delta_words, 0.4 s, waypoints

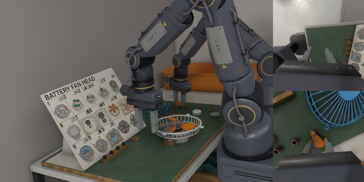R 155 555 1678, -10 99 13, -61 -17 78, 40. L -10 406 1020, 0 100 0, -75 0 67, 47. Base. Camera 590, -3 27 96, 99 11 0

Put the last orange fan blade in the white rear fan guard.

R up 4 tipaway 0 close 10 L right 0 B500500500
